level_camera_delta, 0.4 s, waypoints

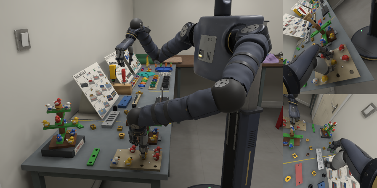R -90 242 1279, 0 100 0, -70 0 -71, 38, tips 15 20 124, 24 73 125, 6 73 126, -10 41 66, -21 39 60. L -11 529 861, 1 100 -1, 2 -1 -100, 26, tips 15 -26 125, 23 -67 125, 6 -68 125, -10 -40 66, -21 -39 60. Base. Camera 1374, -1 31 95, 100 3 0

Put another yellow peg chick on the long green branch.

R500500500500500500501t500499500i500501500m500500500r500500500l500500500 L500517500500500500501t499500500i501499501m500501500r500500500l499500499 B500500500
